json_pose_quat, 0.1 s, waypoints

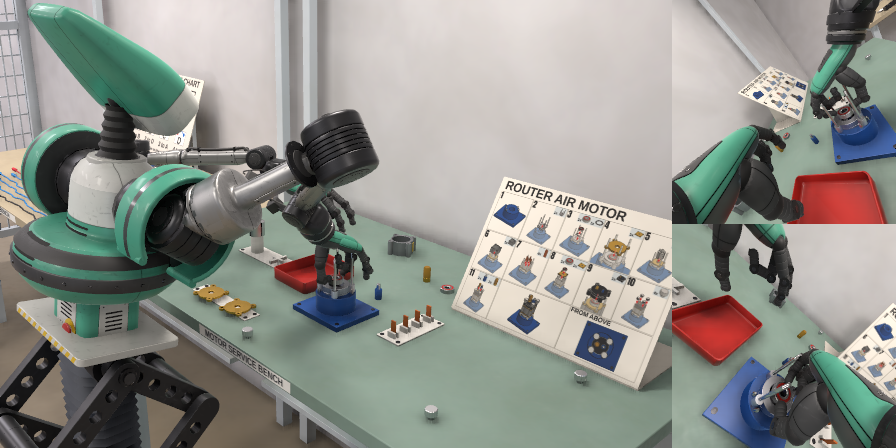R 430 -162 73, 3 0 -100, 100 7 3, 16, tips 17 26 107, 17 68 108, 7 45 63, -13 107 122, -28 103 103. L 521 -17 121, 15 -30 -94, -40 85 -34, 52, tips 12 -1 124, 21 -93 125, 6 -44 66, -12 -107 121, -28 -104 102. Base. Camera -524 -1233 722, 62 70 -34, 75 -66 1
{"right": {"position": [0.430, -0.162, 0.073], "rotation": [0.010, 0.683, 0.731, 0.010], "gripper": 0.016, "thumb": [0.017, 0.026, 0.107], "index": [0.017, 0.068, 0.108], "middle": [0.007, 0.045, 0.063], "ring": [-0.013, 0.107, 0.122], "little": [-0.028, 0.103, 0.103]}, "left": {"position": [0.521, -0.017, 0.121], "rotation": [0.043, -0.214, 0.962, -0.166], "gripper": 0.052, "thumb": [0.012, -0.001, 0.124], "index": [0.021, -0.093, 0.125], "middle": [0.006, -0.044, 0.066], "ring": [-0.012, -0.107, 0.121], "little": [-0.028, -0.104, 0.102]}, "base": [0.000, 0.000, 0.000]}

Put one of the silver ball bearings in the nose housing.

{"right": {"position": [0.431, -0.162, 0.069], "rotation": [0.012, 0.682, 0.731, 0.009], "gripper": 0.000, "thumb": [0.018, 0.033, 0.104], "index": [0.018, 0.063, 0.106], "middle": [0.007, 0.045, 0.062], "little": [-0.028, 0.105, 0.103]}, "left": {"position": [0.520, -0.018, 0.122], "rotation": [0.044, -0.216, 0.961, -0.167], "thumb": [0.012, -0.002, 0.123], "middle": [0.006, -0.044, 0.067], "little": [-0.028, -0.105, 0.103]}, "base": [-0.001, 0.000, 0.000]}
